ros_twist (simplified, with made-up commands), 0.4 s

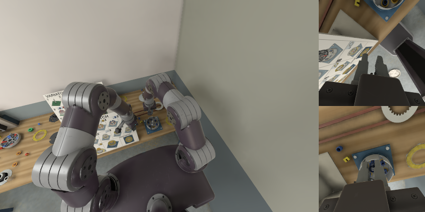R 492 -121 964, 1 0 -100, -9 -100 0, 14. L 367 36 1046, 0 0 -100, -88 -48 0, 19. Base. Camera 11 -25 1755, 54 -20 -82, -34 -94 0

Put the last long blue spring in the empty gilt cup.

right_twist: {linear: {x: -0.200, y: 0.009, z: 0.005}, angular: {x: -0.01, y: 0.01, z: 0.17}}
right_gripper: {position: 0.006}
left_twist: {linear: {x: 0.000, y: 0.000, z: 0.000}, angular: {x: 0.00, y: 0.00, z: 0.00}}
left_gripper: {position: 0.019}
cmd_vel: {linear: {x: 0.000, y: 0.000}, angular: {z: 0.000}}
